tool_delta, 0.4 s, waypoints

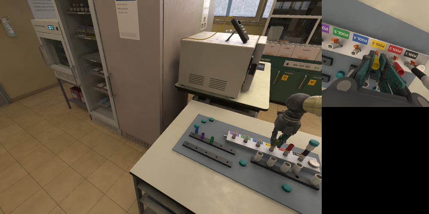R 585 569 532, 2 100 1, 87 -1 -49, 14. Base. Camera 672, 0 56 83, 100 0 0

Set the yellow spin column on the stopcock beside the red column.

R500501505500500500511 B500500500
